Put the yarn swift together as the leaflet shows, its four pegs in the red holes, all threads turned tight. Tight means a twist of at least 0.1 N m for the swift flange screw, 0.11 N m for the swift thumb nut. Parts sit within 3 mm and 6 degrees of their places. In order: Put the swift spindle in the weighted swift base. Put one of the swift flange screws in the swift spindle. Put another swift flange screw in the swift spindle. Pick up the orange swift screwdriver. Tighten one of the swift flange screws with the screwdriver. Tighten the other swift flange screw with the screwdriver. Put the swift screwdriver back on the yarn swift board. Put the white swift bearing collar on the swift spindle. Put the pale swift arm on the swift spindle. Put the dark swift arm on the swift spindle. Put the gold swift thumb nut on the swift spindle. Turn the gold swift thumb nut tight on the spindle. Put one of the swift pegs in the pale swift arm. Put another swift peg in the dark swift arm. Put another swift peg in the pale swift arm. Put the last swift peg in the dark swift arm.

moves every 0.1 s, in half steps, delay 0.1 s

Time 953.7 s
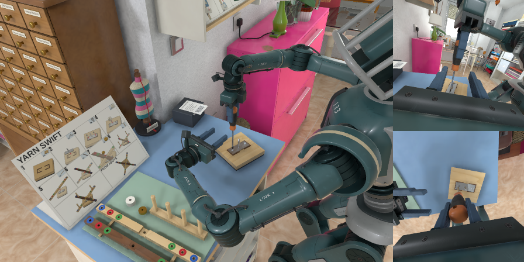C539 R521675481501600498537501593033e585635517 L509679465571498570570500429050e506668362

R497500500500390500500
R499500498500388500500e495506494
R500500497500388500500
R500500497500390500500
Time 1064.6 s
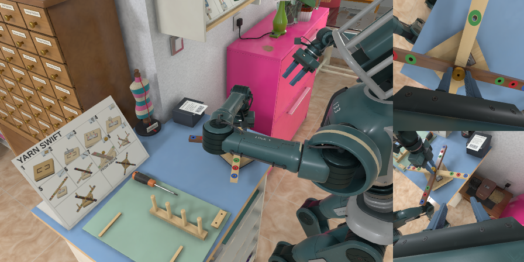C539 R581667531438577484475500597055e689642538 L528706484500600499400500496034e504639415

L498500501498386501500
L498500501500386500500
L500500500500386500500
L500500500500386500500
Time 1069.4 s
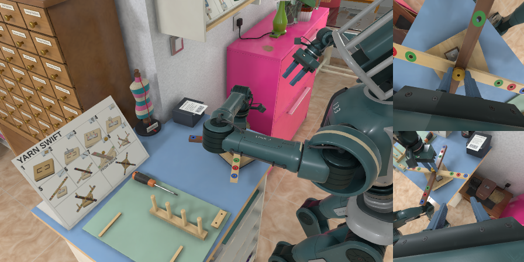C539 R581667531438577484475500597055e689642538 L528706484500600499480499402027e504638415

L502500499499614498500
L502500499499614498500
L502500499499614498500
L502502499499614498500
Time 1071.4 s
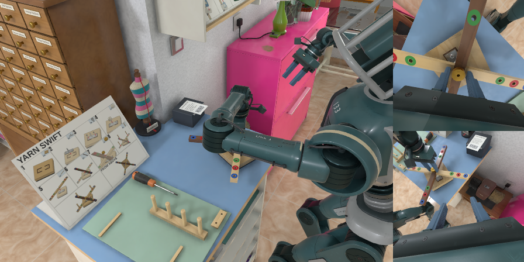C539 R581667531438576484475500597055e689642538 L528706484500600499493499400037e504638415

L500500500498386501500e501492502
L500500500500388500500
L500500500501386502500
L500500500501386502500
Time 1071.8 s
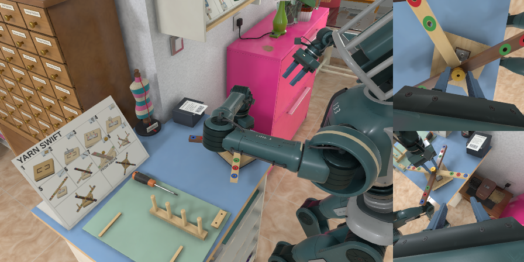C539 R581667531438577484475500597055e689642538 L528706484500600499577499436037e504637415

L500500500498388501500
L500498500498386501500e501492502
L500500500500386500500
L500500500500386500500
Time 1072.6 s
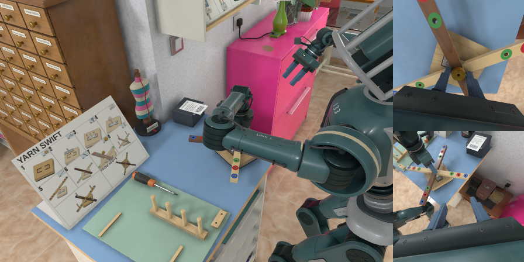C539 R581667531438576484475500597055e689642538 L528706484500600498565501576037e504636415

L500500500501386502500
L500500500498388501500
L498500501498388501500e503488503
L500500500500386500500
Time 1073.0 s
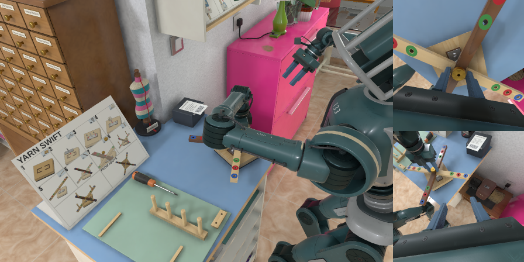C539 R581667531438577484475500597055e689642538 L528706484500600499487501599037e505635415

L500500500500386500500
L500500500500402500485
L500500500500480500500
L500500500500564500500
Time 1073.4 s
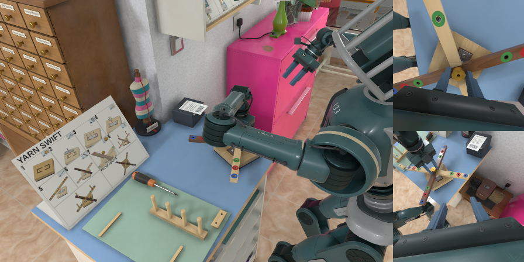C539 R581667531438577484475500597055e689642538 L528706484500600499425501566030e505633416

L500500500500606500500
L500500500500614500500
L500500500500612500500
L500500500500614500494
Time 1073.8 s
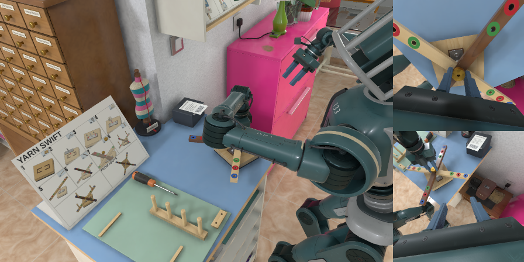C539 R581667531438577484475500597055e689642538 L528706484500600499499501600027e505635415

L500500500500614500500
L500500500499614498500e500500500
L500500500499614498500
L500500500500614500500
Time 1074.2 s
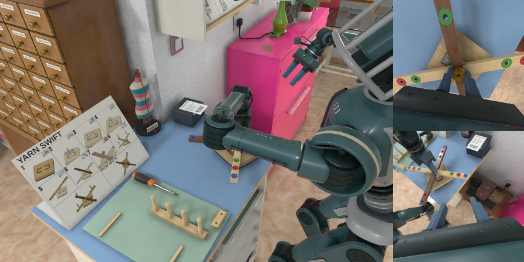C539 R581667531437576484475500597055e689642538 L528706484500600499574501567027e504636415

L500500500502612499500
L500500500500612497500
L500500500500614500500
L500500500500614500500
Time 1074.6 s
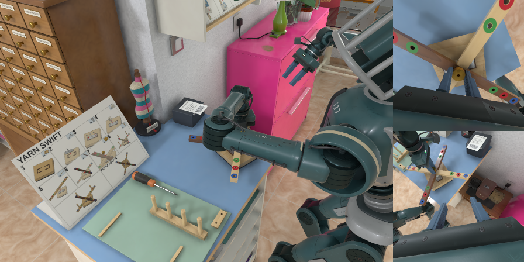C539 R581667531438577484475500597055e689642538 L528706484500600499600500501027e504637415

L500500500500614497500
L502500499500614497500e500498500
L502500499500614500500
L502500499500612500500
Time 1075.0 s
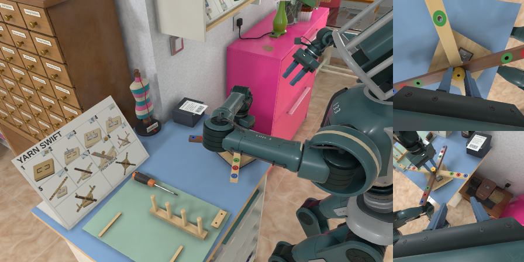C539 R581667531438576484475500597055e689642538 L528706484500600499567499426027e504637415

L502500499499614498500
L502500499499614498500
L502500499499614498500
L502500499499614498500
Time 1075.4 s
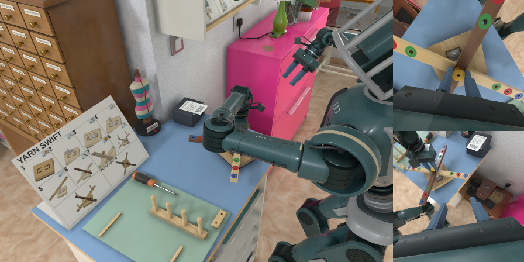C539 R581667531438577484475500597055e689642538 L528706484499600499480499402027e504638415

L502502499499612498500
L502502499499614498500
L502502499499614498500
L502502499499612498500e501494502
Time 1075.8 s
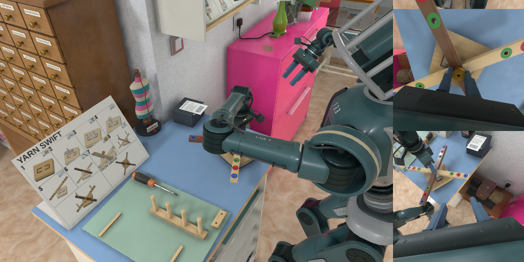C539 R581667531438577484475500597055e689642538 L528706484500600499420499440027e504639415

L502502499499614498500
L502502499499606498500
L502502499499568498500
hold
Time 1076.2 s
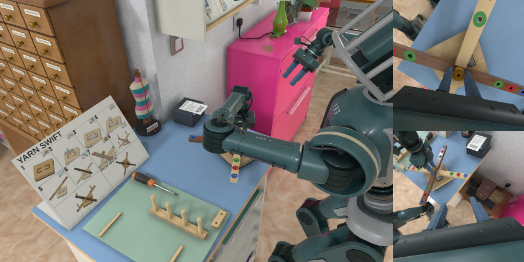C539 R581667531438577484475500597055e689643538 L528706484500600499401500517027e504639415

hold
hold
L502502499500454500510
L502502499500408500500
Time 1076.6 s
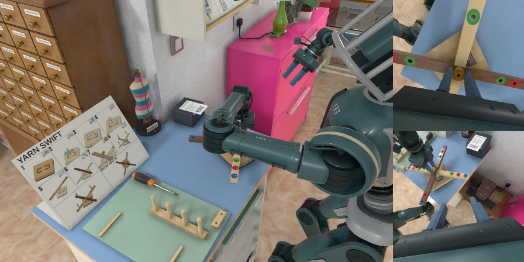C539 R581667531438576484475500597055e689643538 L528706484500600499401500515028e504639415

L500500500500386500500
L498498501500386500500
L498498501500386500500
L500500500500386500500
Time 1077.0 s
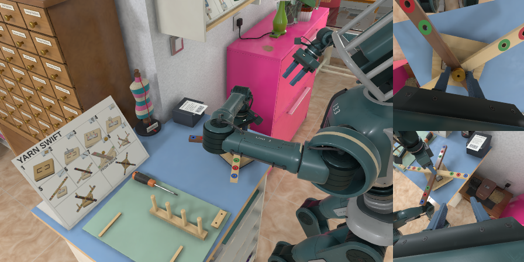C539 R581667531438577484475500597055e689643538 L528706484500600499428499430037e504639415

L500500500500386500500e500494500
L500500500500388500500
L500500500500388500500
L500502500500388500500
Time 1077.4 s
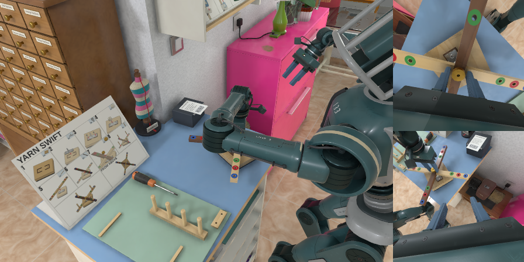C539 R581667531438576484475500597055e689642538 L528706484500600499493499400037e504638415

L500500500500386500500
L500500500498386501500e501490502
L500500500498386501500
L498498501501388502500
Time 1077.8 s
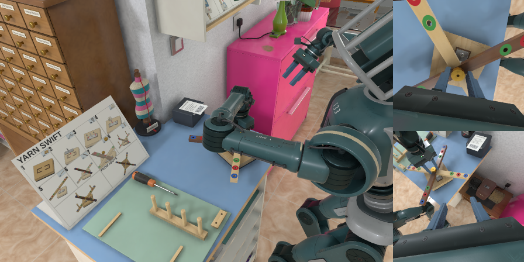C539 R581667531438577484475500597055e689642538 L528707484500600498569499428037e504638415

L500498500501386502500
L500500500500386500500
L500500500500388500500
L500500500498388501500
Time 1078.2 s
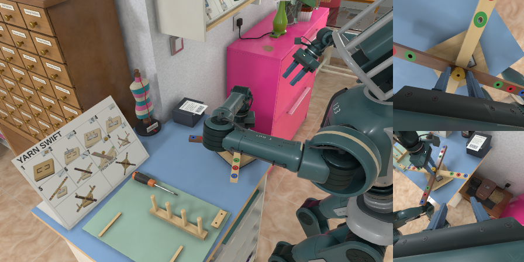C539 R581667531438577484475500597055e689642538 L528706484500600499600500504037e504637415

L500500500498388501500e501492502
L500500500500386500500
L500500500500386500500
L500500500500388500500
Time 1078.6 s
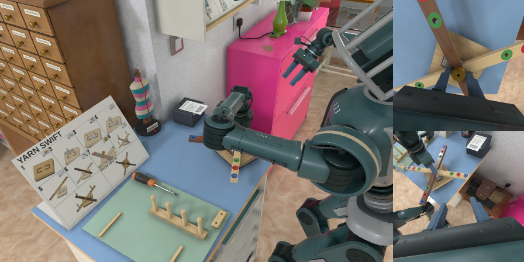C539 R581667531438577484475500597055e689642538 L528706484500600499556501583037e504636415

L500500500500386500500e501490502
L500500500498388501500
L500500500498386501500
L500500500500386500500
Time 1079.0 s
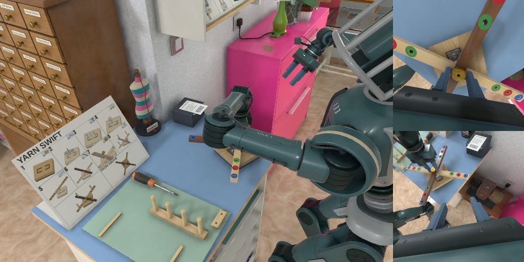C539 R581667531438576484475500597055e689642538 L528707484500600499476501597037e505634416

L500500500500388500500
L500500500500394500500
L500500500500432500500
L500500500500474500500
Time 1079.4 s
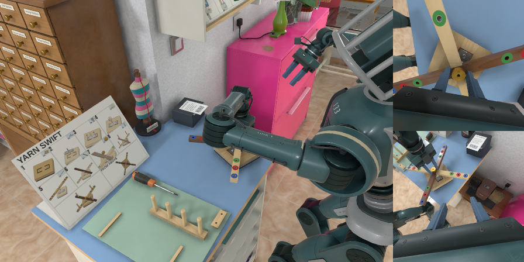C539 R581667531438577484475500597055e689642538 L528706484500600499421501561037e505634416

hold
hold
L500500500500546500479
L500500500500590500500
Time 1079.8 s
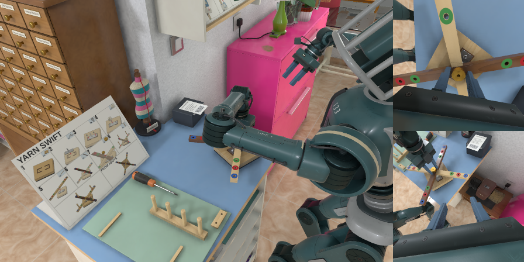C539 R581667531438577484475500597055e689642538 L528706484500600499426501567031e505634415

L500500500500606500500
L500500500500606500500
L500500500500608500500e500500500
L500500500500610500500
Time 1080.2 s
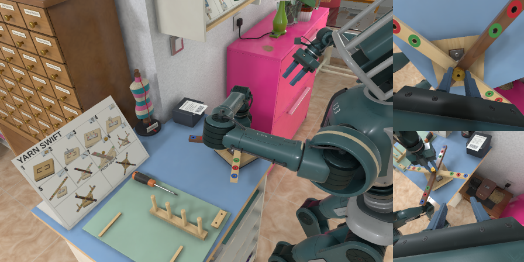C539 R581667531438577484475500597055e689642538 L528706484500600499496501600027e505635415

L500500500500608500500
L500500500500608500500
L500500500499608498500
L500500500499608498500
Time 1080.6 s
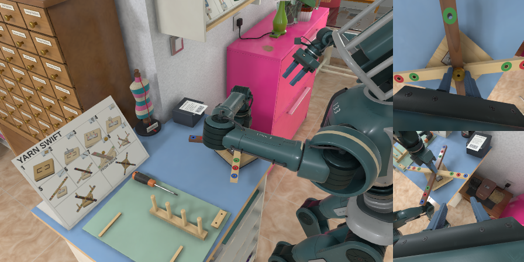C539 R581667531438577484475500597055e689642538 L528706484500600499568501573027e504636415

L502500499502608499500
L502500499502608499500
L502500499499608498500e500500500
L500500500499608498500
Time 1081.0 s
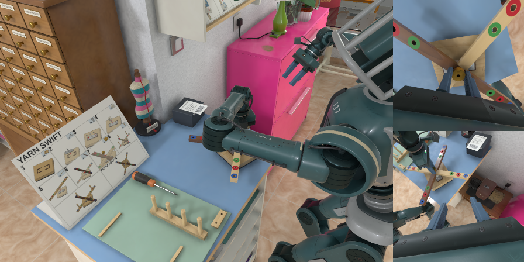C539 R581667531438577484475500597055e689642538 L528707484500600499600500502027e504637415

L500502500499608498500
L502502499499608498500
L502502499499606498500
L502502499499608498500
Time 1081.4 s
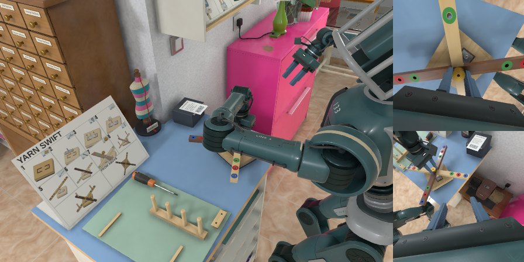C539 R581667531438577484475500597055e689642538 L528707484499600499572500430027e504638415

L502502499499608498500
L502502499499606498500e501496502
L502502499499582498500
L502502499499560498500
